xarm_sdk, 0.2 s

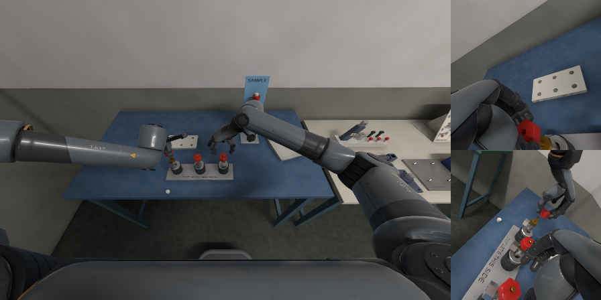R 530 12 175, -4 -1 -100, 3 100 -1, 55, tips 17 11 124, 27 82 125, 6 82 125, -13 40 66. L 529 250 171, -1 -2 -100, -87 -50 2, 28, tips 17 -24 123, 25 -68 125, 6 -69 125, -13 -42 56. Base. Head 0 52. Camera 126 1 697, 62 0 -79, 0 -100 0
right.set_servo_cartesian([529.7, 12.1, 175.1, -179.5, -2.2, 178.5])
right.set_gripper_position(487)
right.move_thumb(17.0, 10.7, 123.7)
right.move_index(26.8, 82.0, 124.8)
right.move_middle(5.6, 82.3, 124.8)
right.move_ring(-13.1, 40.1, 66.4)
left.set_servo_cartesian([529.4, 249.9, 171.4, 179.0, -0.5, -60.3])
left.set_gripper_position(249)
left.move_thumb(16.9, -23.5, 123.2)
left.move_index(25.4, -67.8, 124.5)
left.move_middle(5.6, -68.6, 124.6)
left.move_ring(-13.5, -42.0, 56.3)
base.move(0.0, 0.0, 0.0)
head.move(0.0, 51.9)

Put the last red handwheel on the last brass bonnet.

right.set_servo_cartesian([529.5, 11.6, 175.4, -179.5, -2.2, 178.5])
right.set_gripper_position(488)
right.move_thumb(16.3, 10.6, 123.8)
right.move_index(26.8, 81.9, 124.8)
right.move_middle(5.6, 82.2, 124.8)
right.move_ring(-13.1, 40.1, 66.5)
left.set_servo_cartesian([528.4, 249.6, 170.1, 178.9, -0.6, -60.1])
left.set_gripper_position(117)
left.move_thumb(17.8, -38.2, 120.2)
left.move_index(24.5, -60.2, 123.0)
left.move_middle(5.6, -60.9, 122.3)
left.move_ring(-13.3, -41.7, 57.0)
base.move(0.0, 0.1, 0.0)
